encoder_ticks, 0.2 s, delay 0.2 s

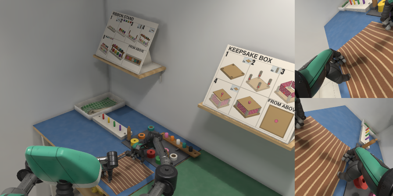R joints 102 32 -86 45 111 -57 -40, 744 -215 16, -2 3 -100, 70 72 1, 43, tips 15 17 125, 21 73 126, 4 77 126, -13 73 122, -28 76 109. L joints 106 1 -96 76 54 -98 113, 600 -59 16, 3 -1 -100, -78 -62 -2, 42, tips 15 -17 125, 21 -73 125, 4 -74 126, -13 -74 122, -28 -77 109. Torso joints 114. Base. Camera -679 -285 1165, 88 1 -47, 2 -100 1
3211,2412,1067,2561,3306,1395,1594,43,15,17,125,21,73,126,4,77,126,-13,73,122,-28,76,109,3259,2060,959,2911,2667,933,3335,42,15,-17,125,21,-73,125,4,-74,126,-13,-74,122,-28,-77,109,114,0,0,2048

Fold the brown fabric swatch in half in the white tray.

3203,2417,1071,2566,3309,1402,1589,11,16,40,119,21,64,123,4,70,124,-13,69,122,-28,71,109,3259,2060,951,2917,2657,933,3343,11,16,-41,119,21,-64,123,4,-70,125,-13,-70,122,-28,-72,109,113,0,0,2048
